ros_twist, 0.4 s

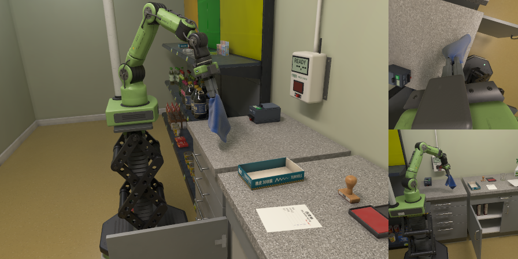R 349 -358 1109, 22 -22 -95, -89 -45 -10, 7. Camera 42 -1533 1383, 17 93 -33, 98 -20 -4

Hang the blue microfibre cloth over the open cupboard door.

twist: {linear: {x: -0.031, y: -0.038, z: 0.000}, angular: {x: -0.05, y: 0.02, z: -0.06}}
gripper: {position: 0.008}
